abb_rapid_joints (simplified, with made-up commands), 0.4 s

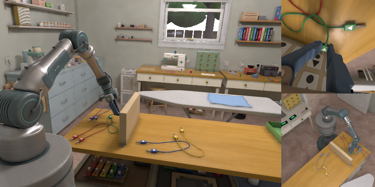R joints 31 52 84 -33 43 99, 542 -420 848, -12 -36 -93, 96 -29 -2, 19. Torso joints 184. Base. Camera -684 -257 1382, 92 -24 -30, -24 -97 4
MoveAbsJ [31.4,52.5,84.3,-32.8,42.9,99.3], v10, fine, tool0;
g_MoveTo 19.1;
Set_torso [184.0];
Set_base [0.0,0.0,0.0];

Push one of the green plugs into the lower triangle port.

MoveAbsJ [32.4,54.0,83.7,-36.5,44.1,108.9], v80, fine, tool0;
g_MoveTo 0.0;
Set_base [0.1,0.2,0.0];
